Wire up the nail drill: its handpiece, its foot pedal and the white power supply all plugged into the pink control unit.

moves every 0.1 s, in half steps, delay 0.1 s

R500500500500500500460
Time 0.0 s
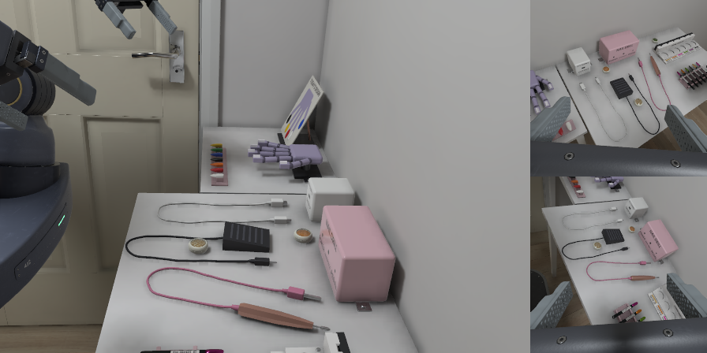C527 R441559398553566553585456471110e333523361 L449555503567561458451493413110e332522517

R517494507504502498460
R542486517507506496460
R569480530511510495500
R585478540516514492460
R596478544518518491461
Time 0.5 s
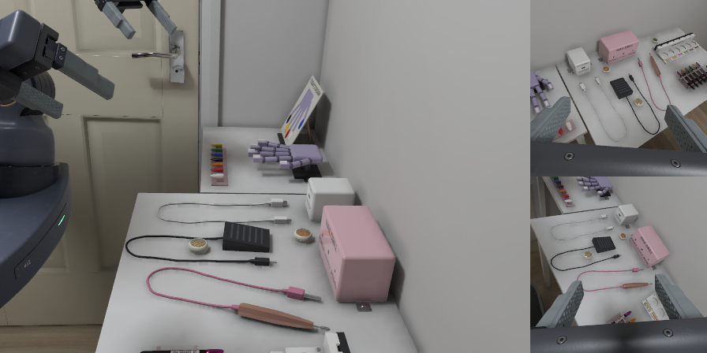C527 R451556402557562554582456464076e339519360 L449555503567561458452493413110e332522517

R599480544521518492500
R601484545523520493500
R599490546524522495500
R599494544524524495500
R601502545525526496500
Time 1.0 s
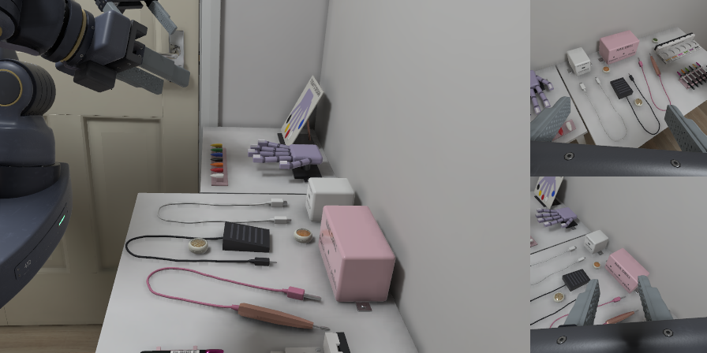C527 R474552412568549554573460445044e360510361 L449555503567561458452493413110e332522517

R597512541524528499500
R589520538525528501500
R584526534523530502500
R577534528522532504500
R569542526521532505500e601512505
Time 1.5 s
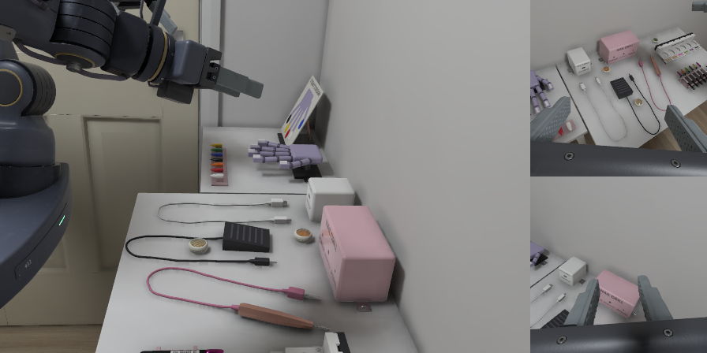C527 R501557424581539543554476420044e385505365 L449555503567561458452493413110e332522517

R561550519521532505500e599520502
R555558511520532508500
R547562514515532508500
R538568510513532509500
R529572508513532512500
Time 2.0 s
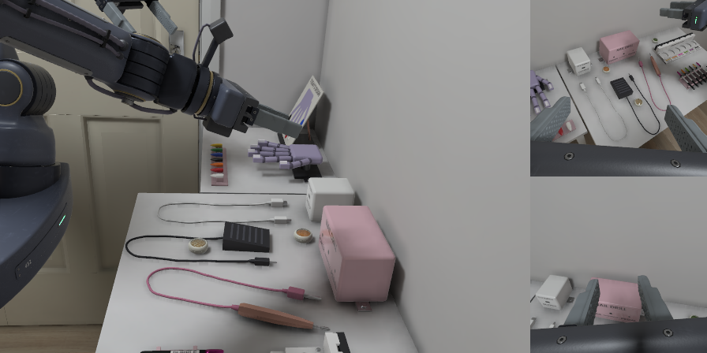C527 R515570428588538527532492406044e410510369 L449556503567561458452493413110e332522517

R521578503511534512500
R514582502509534513500
R505586497506534513500
R496588496503534514500
R488586495501532515500
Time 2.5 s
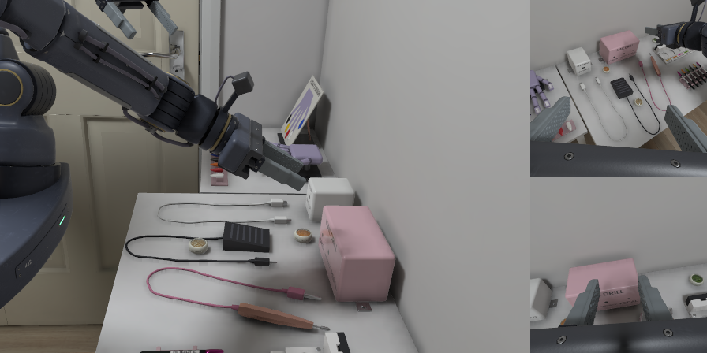C527 R520591429588547504503503400044e429517378 L449556503567561458452493413110e332522517

R479586495501532515500
R474582493499530516500
R473568491498526514500
R480542492497516508500
R489518496497508504500
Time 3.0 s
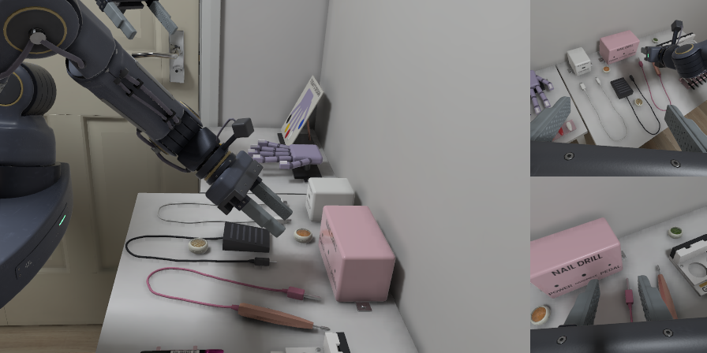C527 R515614427578559479474501403044e440525389 L449556503567561458452493413110e332522517

hold
hold
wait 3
R497496499
hold
hold
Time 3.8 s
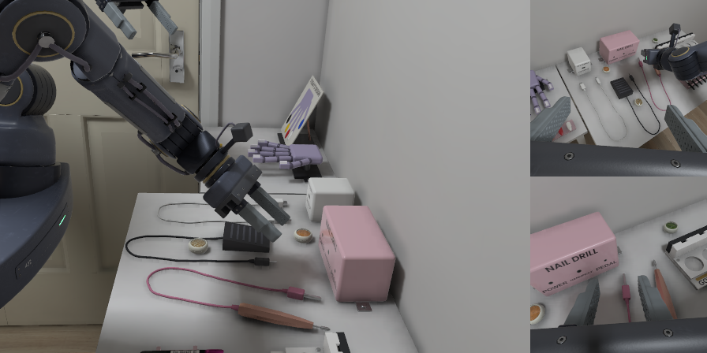C527 R515615427577559477472500404044e442527391 L449556503567561458451493413110e332522517

R499502498502500499484
R505524493
R514546488
R520562486500498500500
R520564486
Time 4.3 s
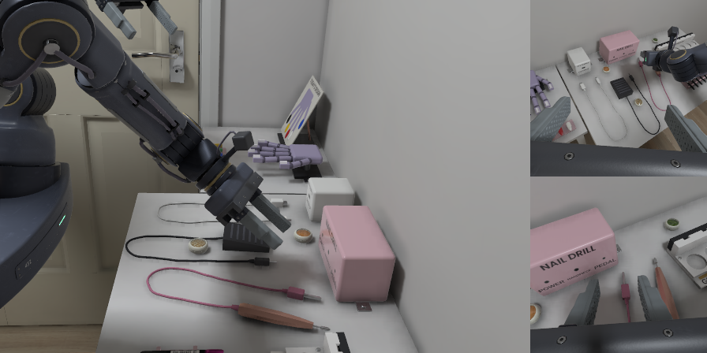C527 R516619426577559478472500404037e444529391 L449556503567561458451493413110e332522517

R516560487
R514556488
R514550488
R513542491
R510536493
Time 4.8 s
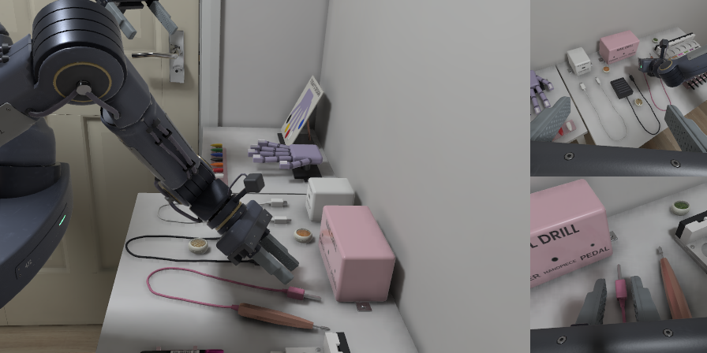C527 R521635423577559478473500404028e452540392 L449556503567561458452493413110e332522517

R508530494500498500500
R505522497
R504514498
hold
hold
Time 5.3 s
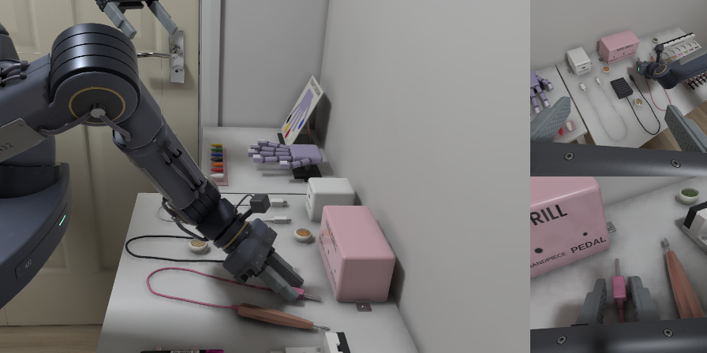C527 R524643422578559479474500403028e455545393 L449556503567561458451493413110e332522517

R499498498
R499498498502500499472
hold
R497498499500500500500
hold
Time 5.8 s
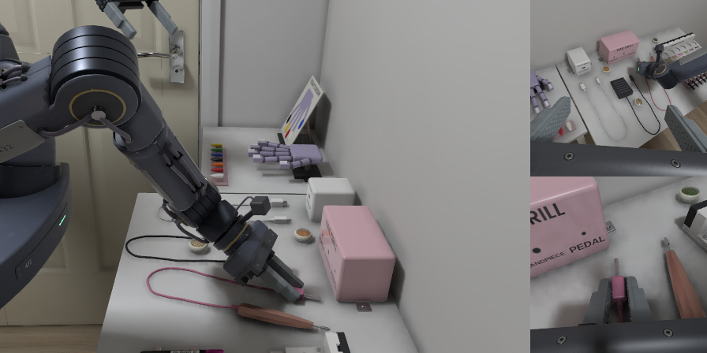C527 R524643422578559479474501404014e456546393 L449556503567561458451493413110e332522517

hold
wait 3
R496482500
R493466504500498500500
R489454514500490500500
R487456527500480500500
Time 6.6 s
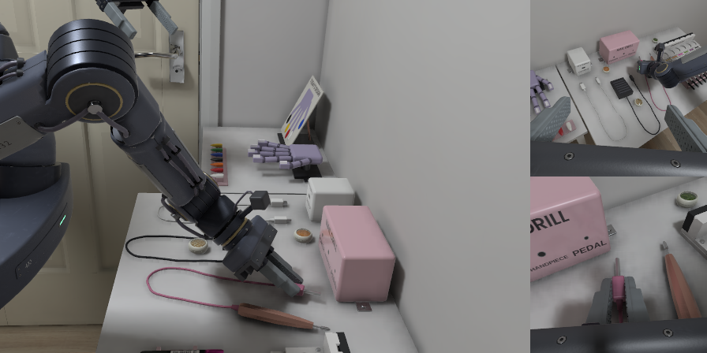C527 R523641422578559479474500403014e454543392 L449556503567561458451493413110e332522517

R488466542500470500500
R489484553500466500500
R496494558500466500500
R506498555500468500500
R517500538500476500500
